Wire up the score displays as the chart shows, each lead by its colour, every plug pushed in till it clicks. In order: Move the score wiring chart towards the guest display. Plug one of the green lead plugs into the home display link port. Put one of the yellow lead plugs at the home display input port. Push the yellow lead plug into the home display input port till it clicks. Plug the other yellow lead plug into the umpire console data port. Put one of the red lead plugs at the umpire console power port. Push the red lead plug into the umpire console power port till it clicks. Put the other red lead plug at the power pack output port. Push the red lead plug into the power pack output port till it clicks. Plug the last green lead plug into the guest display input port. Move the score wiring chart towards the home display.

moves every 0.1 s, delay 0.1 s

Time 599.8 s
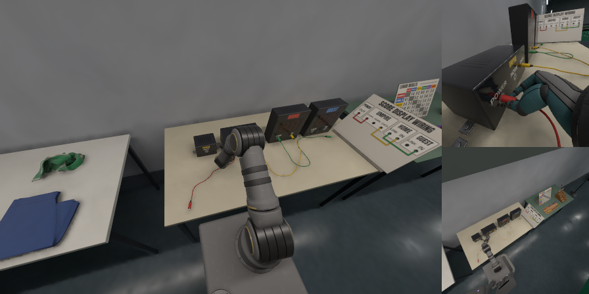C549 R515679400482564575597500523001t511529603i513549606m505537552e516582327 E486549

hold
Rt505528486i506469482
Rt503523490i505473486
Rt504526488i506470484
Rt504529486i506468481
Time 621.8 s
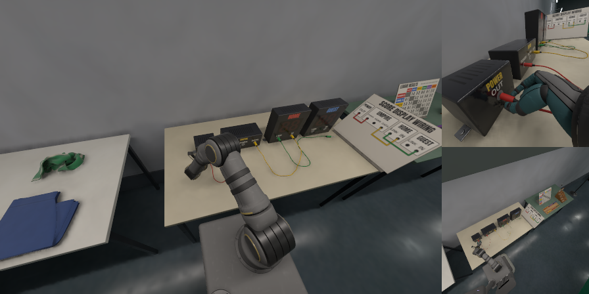C549 R476679388475561575595500532006t513526604i513553606m506536562e498586322 E486549

Rt500504500
Rt500504500
Rt501511496i503486495m500500499
Rt502522490i505474488m500500497
Rt504530483i507466481
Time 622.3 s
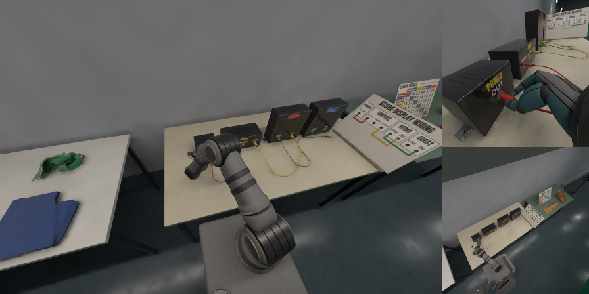C549 R476679388475561575595500532001t513530604i514551605m506537561e498586322 E486549

Rm500500497
R500499501t503524488i505474487m500500497
Rt501516493i503482492
R500499502t501513495i503485494m500500497
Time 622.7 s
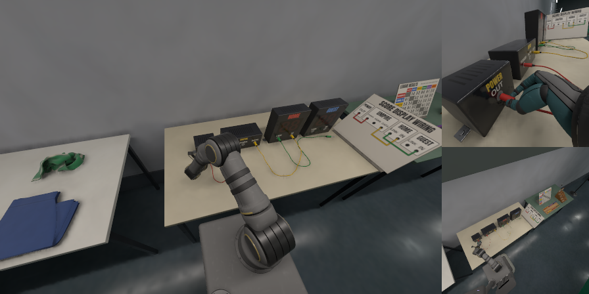C549 R476679389475561575595500532000t513530604i514550605m506537557e498586322 E486549

R500498503t501515494i502483493
R499499504t502518492i502480491m500500497
R499499504t502522490i504477489
R498500505t503525488i505474487
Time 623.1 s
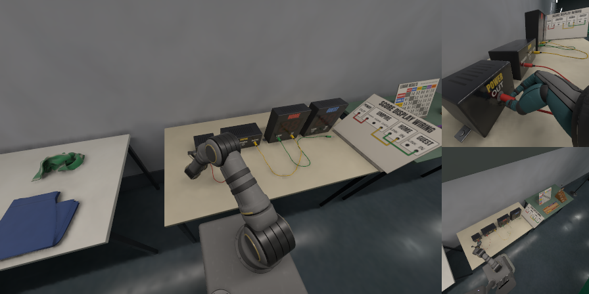C549 R476679389475562575595500532001t513530604i513550605m506537554e498586322 E486549

Rt504527486i506472485m500501499
R498500506t505530484i507469482m500501499
R497500507
R497500508
R497500509
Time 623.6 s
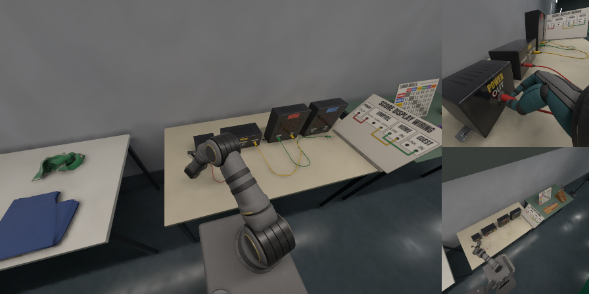C549 R475678390475562575595500531000t512531603i513550605m506538553e497586322 E486549

R497501508
R497501508
R497501509
R497501510
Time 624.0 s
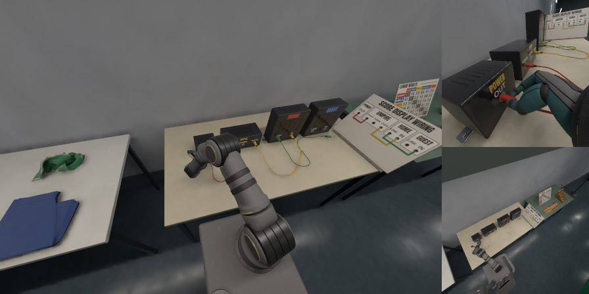C549 R475678391475562575595500531000t512531603i513550605m506538553e497586323 E486549

R496501510
R496501510
hold
R497502508
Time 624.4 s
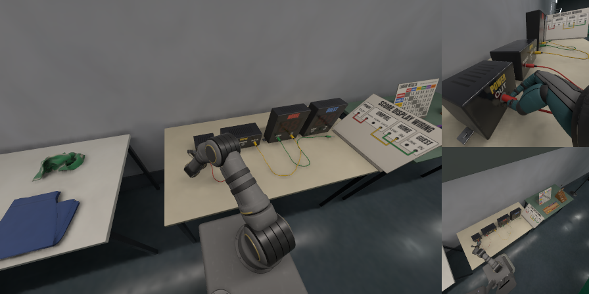C549 R475678392475562575595500531000t510531603i513550605m506538553e497587323 E486549

R499502505
R500501502
R501501500
R501501498
hold
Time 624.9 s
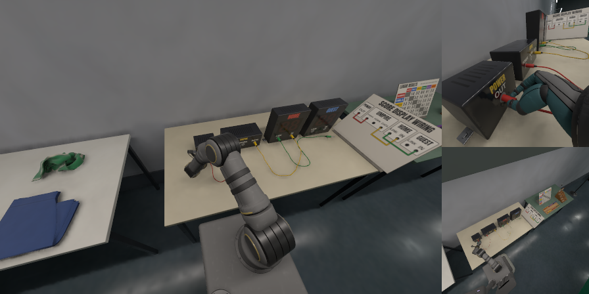C549 R475678390475561575595500532000t511531603i513549605m506538553e498586322 E486549

R501501499
hold
hold
Rt503523489i505476488
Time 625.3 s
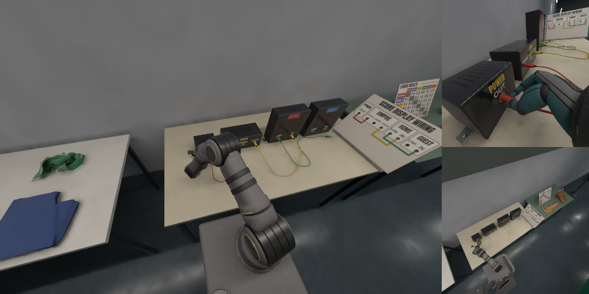C549 R476678390475561575595500532000t512531603i513549605m506538553e498586322 E486549

Rt501508497i502491497
R500500500t500499500i500501500
Rt500499500i500501500
Rt500499500i499501500
Rt500498500i500501500
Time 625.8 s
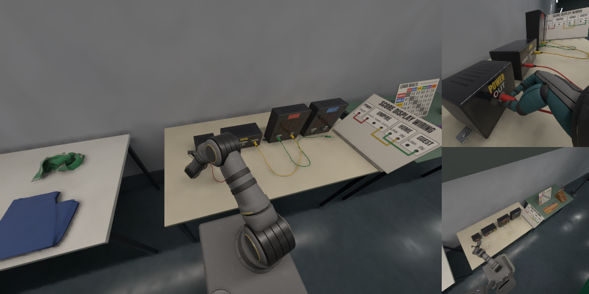C549 R476678390475561575595500532004t512529604i513552605m506538553e498586322 E486549

Rt500493500i500505500m500500501
Rt500489500i499510499m500499504
Rt500492501m500500505
Rt501495501i500504500m500500505
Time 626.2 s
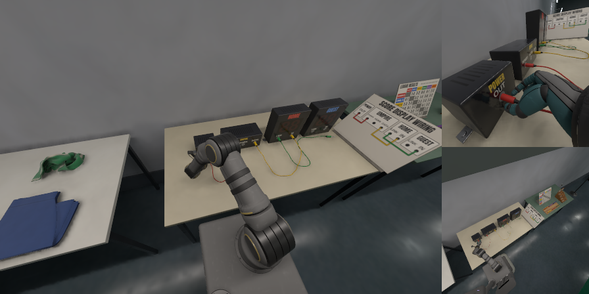C549 R476678390475561575595500532016t512520604i512560605m506537556e498586322 E486549

Rm499500505
Rm499499504
hold
hold
Rm500500501
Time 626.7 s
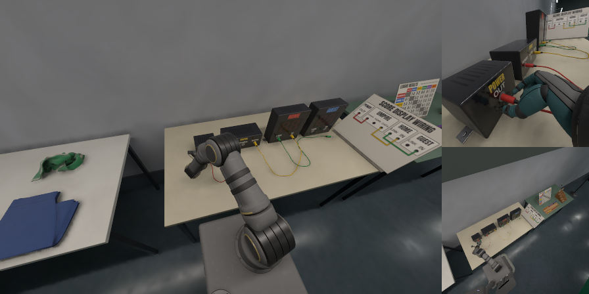C549 R476678390475561575595500532018t513518605i513561605m505536562e498586322 E486549

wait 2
R502496497
R503491493
R505486489
R506482486
R508477483
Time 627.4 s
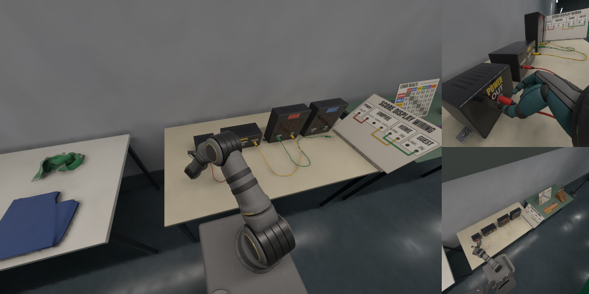C549 R477675387474561575595500532018t513518605i513561605m505536562e499582320 E486549

R511472480
R514467478
R517465478
R517465480
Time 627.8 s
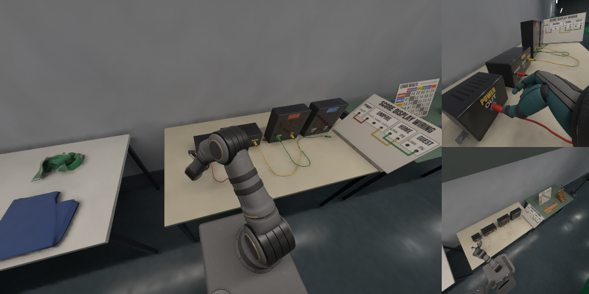C549 R481665380474561575595500532018t513518605i513561605m505536562e503572314 E486549

R516468482
R513475486
R509482490
R505490495
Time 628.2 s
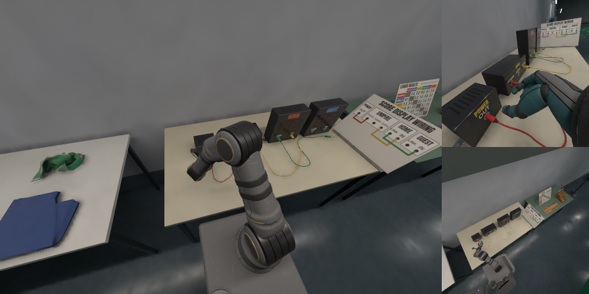C549 R485656375474561575595500532018t513518605i513561605m505536562e507563307 E486549

hold
R501498500
hold
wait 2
B499497500
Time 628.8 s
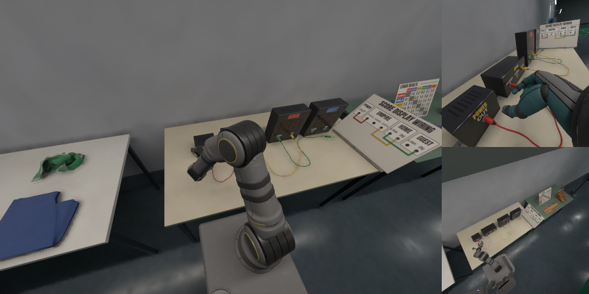C549 R485655374475561575595500532018t513518605i513561605m505536562e508562306 E486549

B499491500
B498484500
B497477500
B496470500
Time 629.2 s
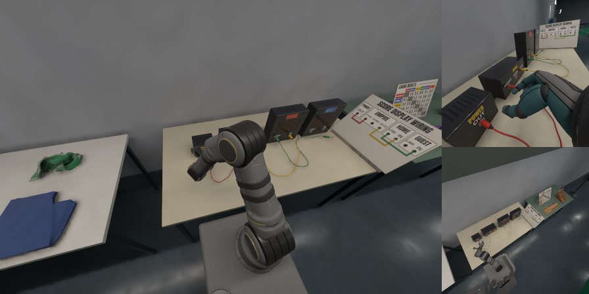C549 R486655374475561575595500532018t513518605i513561605m505536562e508562306 E486549

B495464500
B494458500
B493452500
B493446500
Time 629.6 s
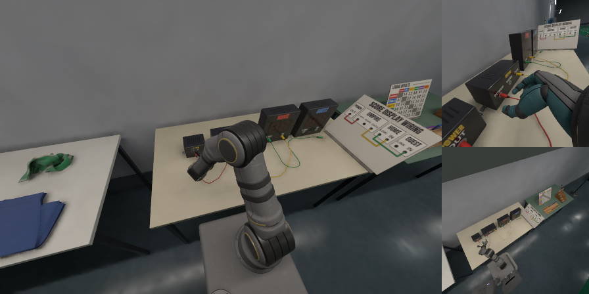C549 R486655374475561575595500532018t513518605i513561605m505536562e508562306 E486549

B492441500
B492437500
B491433500
B490430500
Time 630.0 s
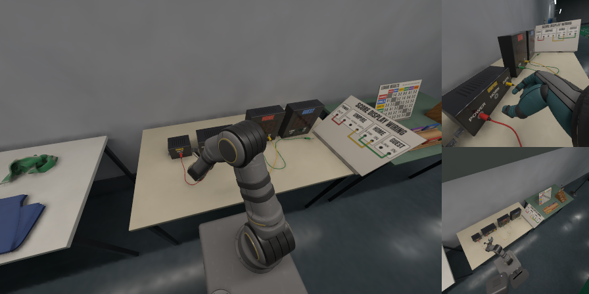C549 R486655374475561575595500532018t513518605i513561605m505536562e508562306 E486549

B490427500
B490424500
B489422500
B489421499
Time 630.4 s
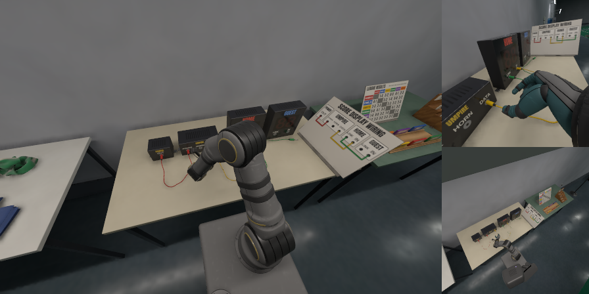C549 R485655374475561575595500532018t513518605i513561605m505536562e508562306 E486549

B489421499
B490421500
B489422500
B489423500
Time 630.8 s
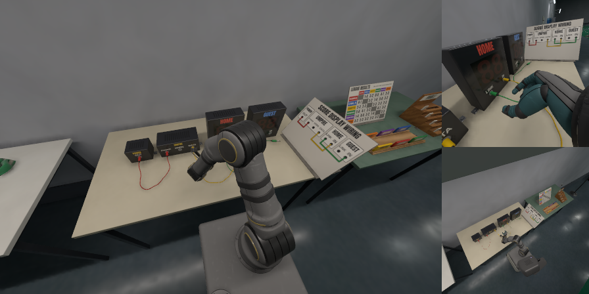C549 R485655374475561575595500532018t513518605i513561605m505536562e508562306 E486549

B490425500
B491427500
B491431500
B491434500
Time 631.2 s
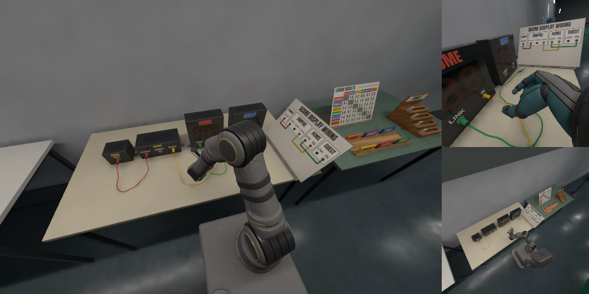C549 R485655374475561575595500532018t513518605i513561605m505536562e508562306 E486549

B491439500
B492443500
B493449500
B494454500
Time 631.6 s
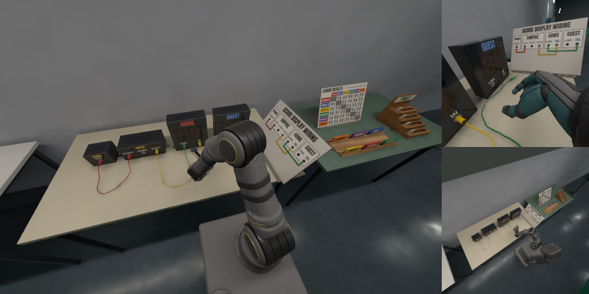C549 R485655374475561575595500532018t513518605i513561605m505536562e507562306 E486549

B494460500
B495466500
B496473500
B498480500
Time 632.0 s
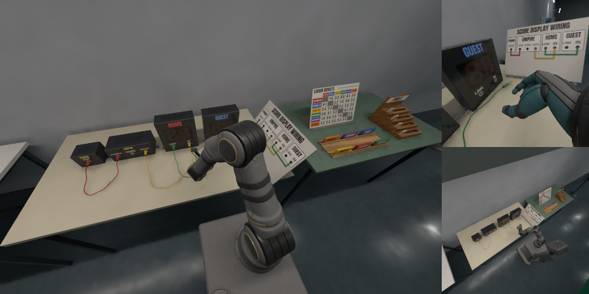C549 R485655374475561575595500532018t513518605i513561605m505536562e507562306 E486549

B498487500
B499493500
hold
hold
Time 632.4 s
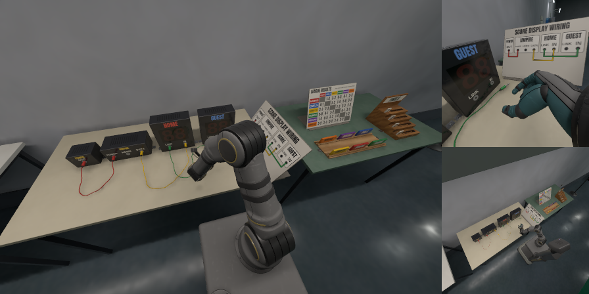C549 R485655374475561575595500532018t513518605i513561605m505536562e508562306 E486549

hold
hold
R502499504498498496500
R503498507496495492500
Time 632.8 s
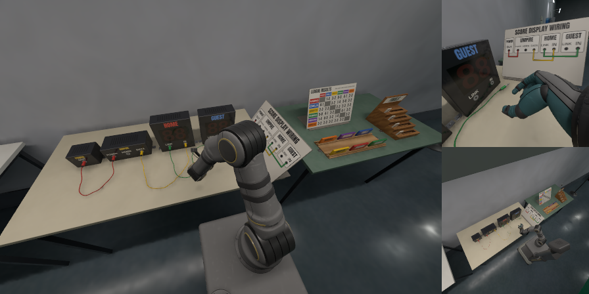C549 R485655374475562575595500532018t513518605i513561605m505536562e508562306 E486549

R505497512494492487500
R506497514493491484500
R506498516491490482500
R507499517490489481500
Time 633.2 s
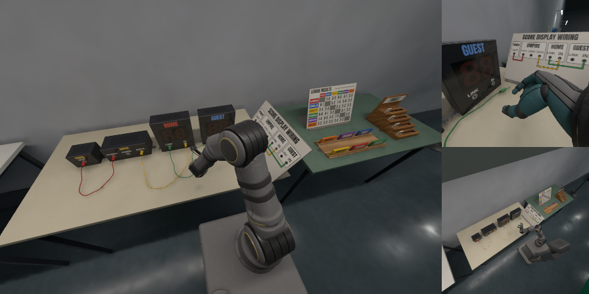C549 R487654378479571567590487541018t513518605i513561605m505536562e509562307 E486549

R507500518490488481500
R507501518490488480500
R507502518489489480500
R507503518489489480500
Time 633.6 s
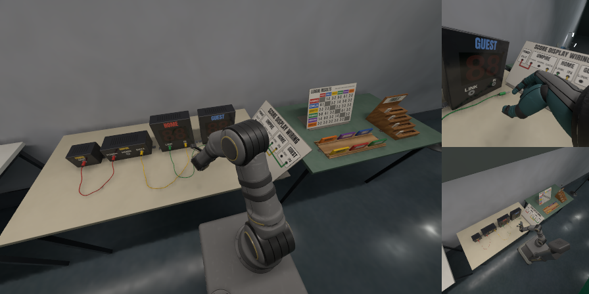C549 R489655383488582556579474555018t513518605i513561605m505536562e509563308 E486549

R507503518489489480500
R507504518489489480500
R506505518489489481500
R506505519488489481500
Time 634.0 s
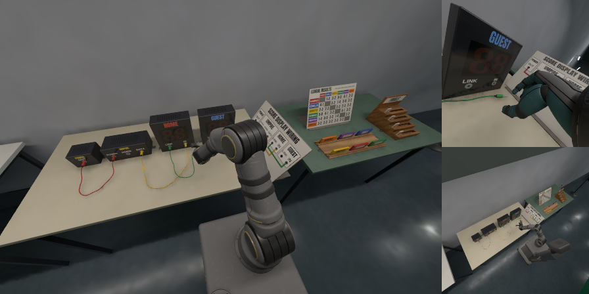C549 R492657389502589545565465568018t513518605i513561605m505536562e509565311 E486549

R506506518488489481500
R506506518488488481500
R506507518488488481500
R505507518488488481500
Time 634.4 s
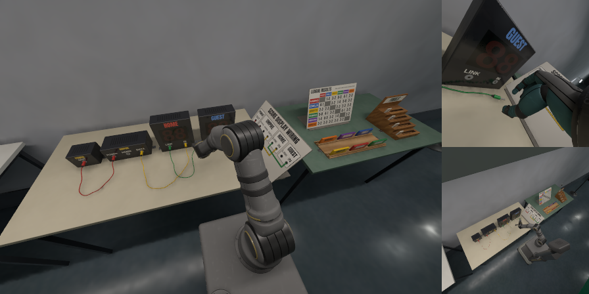C549 R494659394517593533547463580018t513518605i513561605m505536562e509568314 E486549

R505508518488489481500
R505509517488488481500
R505510517488488482500
R505511517488488482500
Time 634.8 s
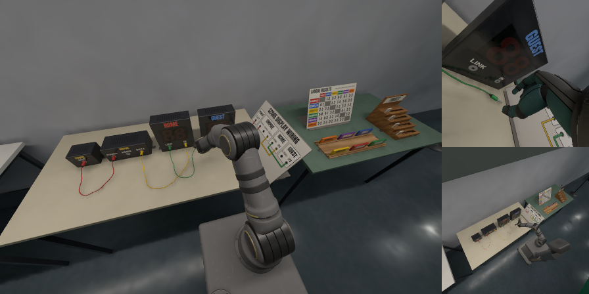C549 R496662400533591524528466590018t513518605i513561605m505536562e508573318 E486549

R505512517488488482500
R504514517488488482500
R504515517487488482500
R504517516487488482500
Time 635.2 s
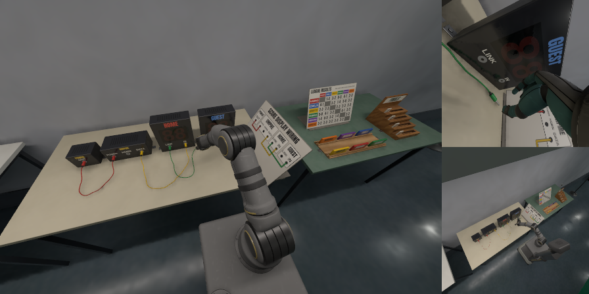C549 R498666405549586517510476597018t513518605i513561605m505536562e507579322 E486549

R505520516487487482500
R505522515487487483500
R505523514488488485500
R504522512489490487500
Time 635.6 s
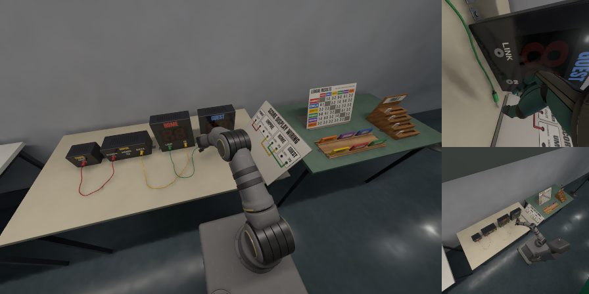C549 R500673410563577512493490599018t513518605i513561605m505536562e506587326 E486549

R503518509492492490500
R503513507494494493500
R502507504
hold
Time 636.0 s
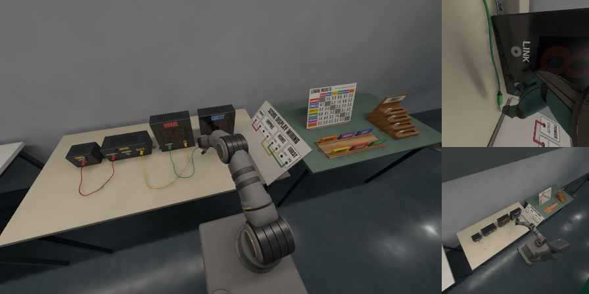C549 R501678412569571511485500599018t513518605i513561605m505536562e506593329 E486549

hold
R500500500500500499500
hold
hold
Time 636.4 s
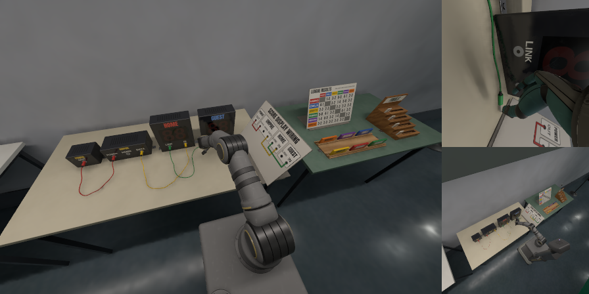C549 R501678413570571511484500599018t513518605i513561605m505536562e505594329 E486549

hold
R505503504t500502500
R509507508500501501500t500509498i500492499m500500499
R513512513t500502500i500498500m500501500
R515514514t500507499i500494499
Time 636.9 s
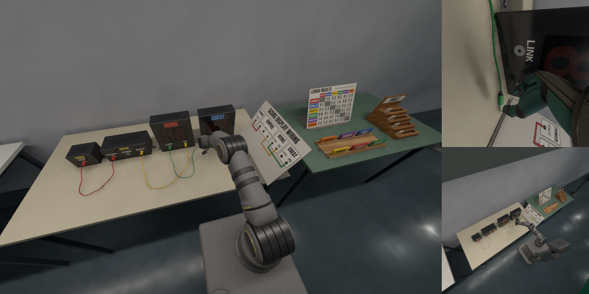C549 R502679414570571511485500599012t513522604i513558605m505536562e506596330 E486549

R514514512500501500500t500497501i500502501m500500501
R513513509
R509511506
R507511504t500498500
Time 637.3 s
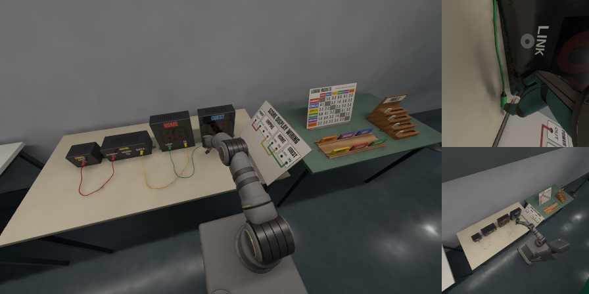C549 R506684418570571510486500599014t513521605i513559606m505536563e507602331 E486549

R506509503
R506509503
R505506502
R504505501
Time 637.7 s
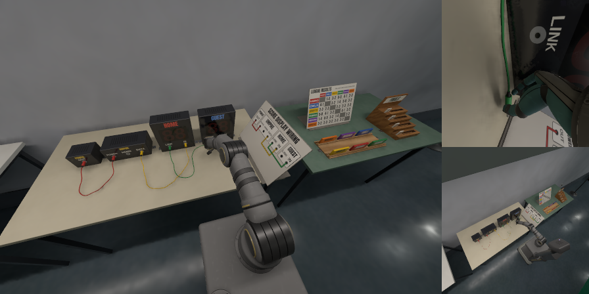C549 R508687419570571510486500599015t513520605i513559606m505536563e508605332 E486549

hold
hold
Ri499500499
hold
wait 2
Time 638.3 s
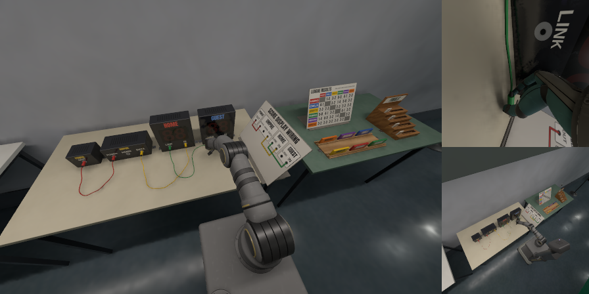C549 R509688419570571510486500599015t513520604i512559605m505536563e508605332 E486549

Rt500505500i500496500
hold
Rt500505500
Rt500504500i500496500
Rt500504500i500496500
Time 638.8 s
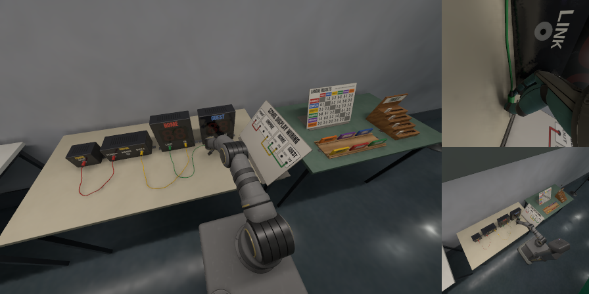C549 R509688419570571510486500599008t512525605i513555605m505536562e508605332 E486549

Rt500504500i500496500
Rt500505500i500496500
Rt500501500i500499500
Rt501507498i501493498m500500499
